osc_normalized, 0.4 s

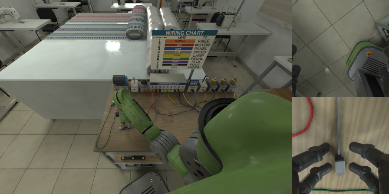R 453 -98 31, -12 9 -99, -92 38 14, 27, tips 19 -22 146, 18 21 147, -18 21 146, -18 -21 147. L 299 500 25, 0 0 -100, 38 -93 0, 126, tips 18 74 147, 18 -74 147, -18 -74 147, -18 74 147. Base. Head -30 50. Camera 99 -37 721, 56 -32 -76, -50 -87 0

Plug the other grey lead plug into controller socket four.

[0.000, 0.000, -0.084, 0.000, 0.000, 0.000, 0.57, 0.000, 0.000, 0.000, 0.000, 0.000, 0.000, 0.000, 0.000, 0.000, 0.000, 0.000, 0.000, 0.000, 0.000, 0.000, 0.000, 0.000, 0.000, -1.00, 0.000, 0.000, 0.000, 0.000, 0.000, 0.000, 0.000, 0.000, 0.000, 0.000, 0.000, 0.000, 0.000, 0.000, 0.000, 0.000, 0.000]
